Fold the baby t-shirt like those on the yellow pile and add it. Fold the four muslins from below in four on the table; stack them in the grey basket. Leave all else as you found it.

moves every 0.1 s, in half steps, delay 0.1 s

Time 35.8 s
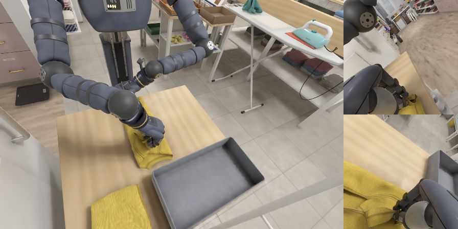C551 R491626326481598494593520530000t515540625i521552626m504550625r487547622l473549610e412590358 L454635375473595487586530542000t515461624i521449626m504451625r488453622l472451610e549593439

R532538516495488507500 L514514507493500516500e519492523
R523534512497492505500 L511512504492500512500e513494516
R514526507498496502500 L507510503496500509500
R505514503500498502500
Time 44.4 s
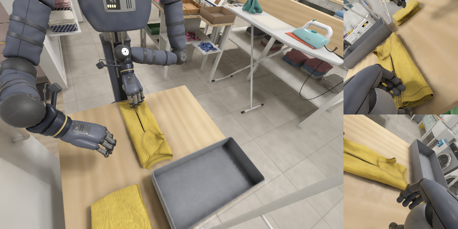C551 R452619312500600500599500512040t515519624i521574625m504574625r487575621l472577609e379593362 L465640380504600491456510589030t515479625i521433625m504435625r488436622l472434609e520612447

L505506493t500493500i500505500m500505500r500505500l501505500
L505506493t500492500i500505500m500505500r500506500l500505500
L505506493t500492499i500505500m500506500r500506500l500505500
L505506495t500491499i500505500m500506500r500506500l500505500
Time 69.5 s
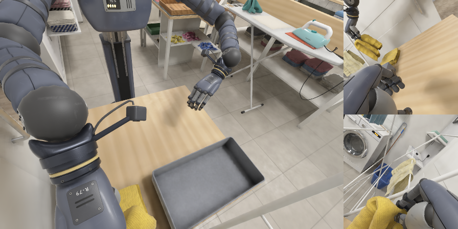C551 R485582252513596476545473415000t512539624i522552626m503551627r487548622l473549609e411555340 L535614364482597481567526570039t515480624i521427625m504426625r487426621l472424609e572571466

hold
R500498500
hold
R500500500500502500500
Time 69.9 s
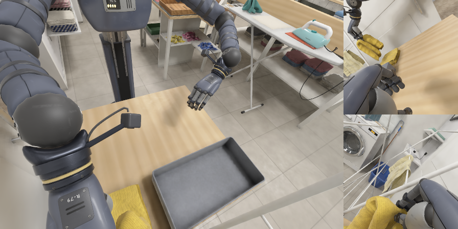C551 R483584251513596475543472414000t512539624i522552626m503551627r487548622l473549609e410556340 L535614364482597481567526570039t515480624i521427625m504426625r487426621l472424609e572571466

hold
hold
hold
R500498500
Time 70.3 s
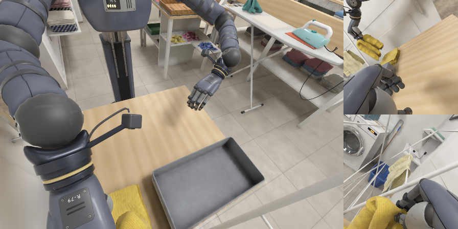C551 R483584250513596475543472414000t512539624i522552626m503551627r487548622l473549609e410556340 L535614364482597481567526570039t515480624i521427625m504426625r487426621l472424609e572571466

hold
hold
hold
hold
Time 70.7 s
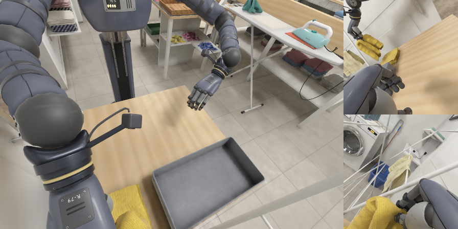C551 R483584250513596475543472414000t512539624i522552626m503551627r487548622l473549609e410555340 L535614364482597481567526570039t515480624i521427625m504426625r487426621l472424609e572571466

hold
hold
hold
hold
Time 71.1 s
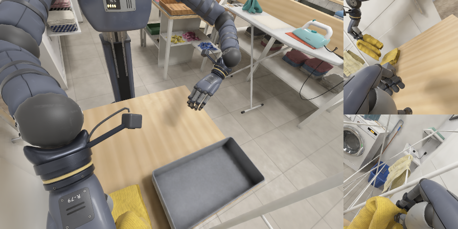C551 R483584250513596475543472414000t512539624i522552626m503551627r487548622l473549609e410555340 L535614364482597481567526570039t515480624i521427625m504426625r487426621l472424609e572571466

hold
hold
hold
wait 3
R502502498494500499500
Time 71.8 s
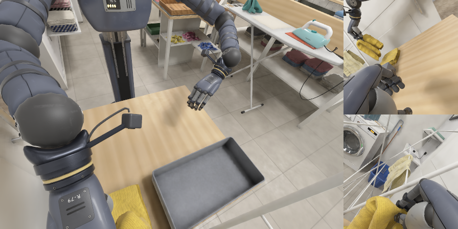C551 R483584250513596475543472414000t512539624i522552626m503551627r487548622l473549609e410555340 L535614364482597481567526570039t515480624i521427625m504426625r487426621l472424609e572571466

R501506496489500496500
R501512496484500491500
R501516494477500488500
R502520498475500487500
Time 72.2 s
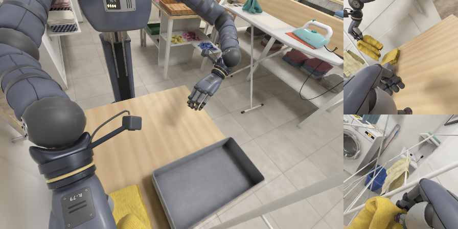C551 R483585249515594468542465416000t512539624i522552626m503552627r487548622l473549609e408559340 L535614364482597481567526570039t515480624i521427625m504426625r487426621l472424609e572571466

R500520500475500487500
R501522504475500487500e476542513
R499524506475500487500
R496528509475500489500
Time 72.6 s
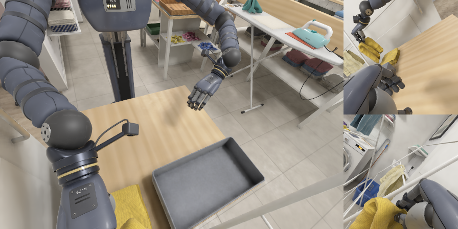C551 R484589248524584452538446425000t512539623i522552626m503552628r487548622l473549609e403568343 L535614364482597481567526570039t515480624i521427625m504426625r487426621l472424609e572571466

R494528511477500488500
R494522511482500490500
R494516509486500493500
R497508505
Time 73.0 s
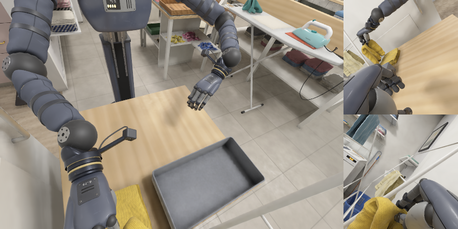C551 R483594250531573439533432434000t512539623i522552626m503552628r487548622l473549609e400579349 L535614364482597481567526570039t515480624i521427625m504426625r487426621l472424609e572571466

hold
hold
hold
hold
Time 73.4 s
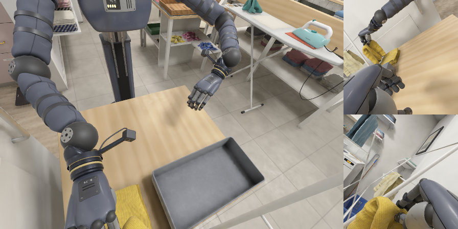C551 R483595251532571437532429437000t512539623i522552626m503552628r487548622l473549609e400582350 L535614364482597481567526570039t515480624i521427625m504426625r487426621l472424609e572571466

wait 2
R497508507498500500500
R493514514496500499500
R488520521
R485520528495500497500
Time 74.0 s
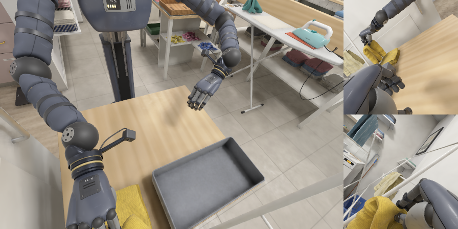C551 R482596251532570436532429437000t512539623i522552626m503552628r487548622l473549609e399584352 L535614364482597481567526570039t515480624i521427625m504426625r487426621l472424609e572571466

R482520532
R483518536495500497500
R481516537493500497500
R481518537e473530530
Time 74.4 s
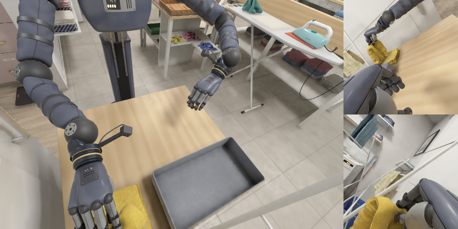C551 R479601258533568434530426440000t512539623i522552626m503552628r487548622l473549609e395591358 L535614364482597481567526570039t515480624i521427625m504426625r487426621l472424609e572571466

R483520534496502499500e477528529
R485522534495502497500
R486526533495502497500
R486528529495502497500
